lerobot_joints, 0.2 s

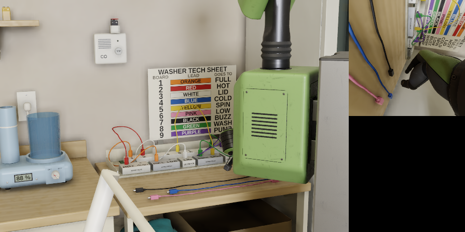R joints -25 67 121 -112 43, 267 -558 58, -57 -63 -52, 74 -67 0, 12, tips 15 28 124, 15 66 125, 6 44 75, -10 41 66. Torso joints 677. Base. Camera -242 1026 542, 46 -87 -19, -88 -47 -1
{"j1.pos": -24.8, "j2.pos": 67.2, "j3.pos": 121.2, "j4.pos": -111.7, "j5.pos": 43.1, "grip.pos": 13, "thumb_x.pos": 14.9, "thumb_y.pos": 27.6, "thumb_z.pos": 124.0, "index_x.pos": 15.0, "index_y.pos": 66.0, "index_z.pos": 125.5, "middle_x.pos": 6.0, "middle_y.pos": 43.9, "middle_z.pos": 74.7, "ring_x.pos": -9.7, "ring_y.pos": 40.6, "ring_z.pos": 65.5, "t1.pos": 677.0, "forward.pos": 0.0, "left.pos": 0.0, "turn_left.pos": 0.0}

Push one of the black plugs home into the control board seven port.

{"j1.pos": -26.4, "j2.pos": 66.4, "j3.pos": 120.0, "j4.pos": -108.8, "j5.pos": 45.8, "grip.pos": 13, "thumb_x.pos": 14.8, "thumb_y.pos": 27.7, "thumb_z.pos": 124.0, "index_x.pos": 14.3, "index_y.pos": 66.3, "index_z.pos": 125.4, "middle_x.pos": 5.8, "middle_y.pos": 43.6, "middle_z.pos": 75.1, "ring_x.pos": -9.8, "ring_y.pos": 40.7, "ring_z.pos": 65.0, "t1.pos": 676.9, "forward.pos": 0.0, "left.pos": 0.0, "turn_left.pos": 0.0}
